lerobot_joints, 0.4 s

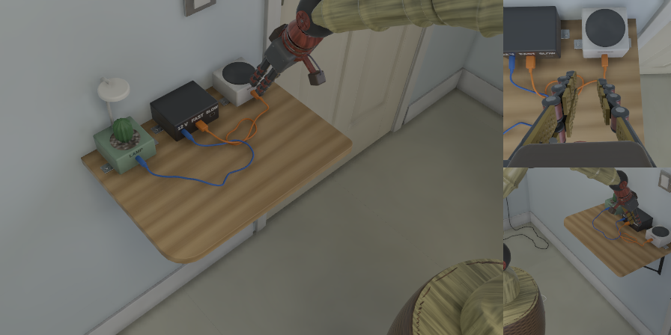R joints -6 1 39 85 2 27 -6, 705 78 146, 47 7 -88, 18 -98 2, 28. Torso joints 149. Camera -46 592 932, 54 -35 -77, -52 -85 2
{"j1.pos": -6.2, "j2.pos": 0.7, "j3.pos": 38.9, "j4.pos": 84.6, "j5.pos": 2.0, "j6.pos": 27.0, "j7.pos": -5.9, "grip.pos": 21, "t1.pos": 149.2}

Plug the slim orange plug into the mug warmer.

{"j1.pos": -7.9, "j2.pos": -8.9, "j3.pos": 41.9, "j4.pos": 93.0, "j5.pos": 1.3, "j6.pos": 16.8, "j7.pos": -4.0, "grip.pos": 34, "t1.pos": 149.2}
